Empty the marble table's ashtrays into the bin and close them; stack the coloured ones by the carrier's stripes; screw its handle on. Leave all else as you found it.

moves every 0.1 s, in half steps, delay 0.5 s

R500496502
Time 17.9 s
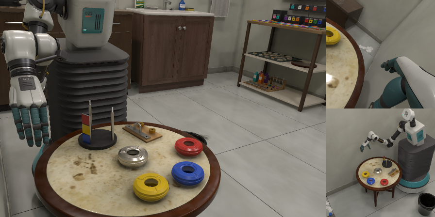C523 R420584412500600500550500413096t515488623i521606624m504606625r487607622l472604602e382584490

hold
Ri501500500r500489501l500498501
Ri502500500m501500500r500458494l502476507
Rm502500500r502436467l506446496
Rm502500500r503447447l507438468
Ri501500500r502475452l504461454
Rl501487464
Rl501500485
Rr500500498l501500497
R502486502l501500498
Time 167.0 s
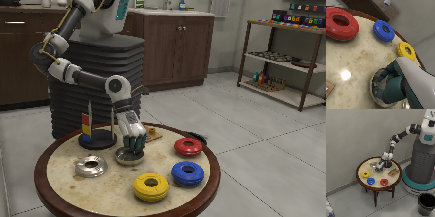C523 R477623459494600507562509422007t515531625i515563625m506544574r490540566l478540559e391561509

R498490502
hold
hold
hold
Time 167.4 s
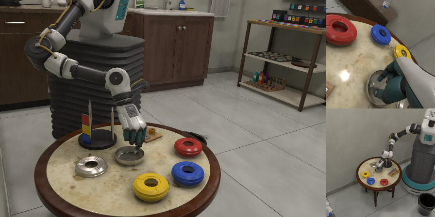C523 R477618459494600507562509422007t515531625i515563625m506544574r490540566l478539560e389556504

Ri500501501
Rt499492501i500511502m499499509r500500503
Rt499476502i500524502m498507529r499499521l502496510
Rt500464500i503534500m497534547r497523549l499507535
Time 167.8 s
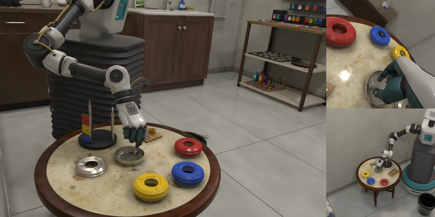C523 R477616459494600507562509422007t515531625i515563625m506544574r490540566l479539560e389553503

Rt501466498i504532497m497555541r496550552l495537548
Rt501477496i505520496m499550522r498561534l490564533
Rm501528504r500548509l493554511
Ri502504499m501515500r501523499l498529496
Rr500510498l501512495
Rt500501500i501501500m500501500r500501499l500503499
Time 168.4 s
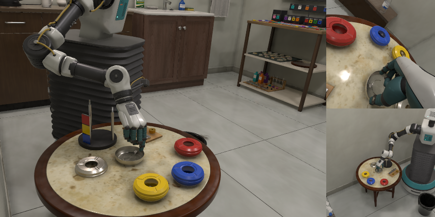C523 R477616459494600507562509422042t514510627i516585628m505550603r490539589l481535572e389553503

Rt500512501i500488500m500489499r500489500l500491504
R500496502500498502500t500515502i500488501m500489500r500488500
Rt500515501i500488500m500488500r500489500l501490504
R500498502500498502500t500512500i500489500m500488500r500489500l501489501
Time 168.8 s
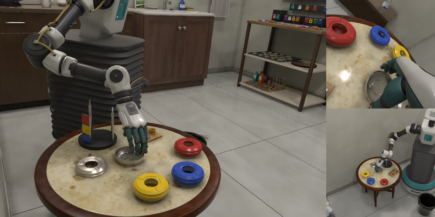C523 R477616459494600507562509422096t515488623i521603625m504603626r488604622l472598606e389553503

R498498502t500511500i500489500m500488500r500488500l500488500
R498496502500500502500t500512500i500489500m500488500r500488500l500490500
R498496500t500511500i500489500m500488500r500488500l500489500
R500496502500498502500t500510500i500488500m500488500r500488500l500488500
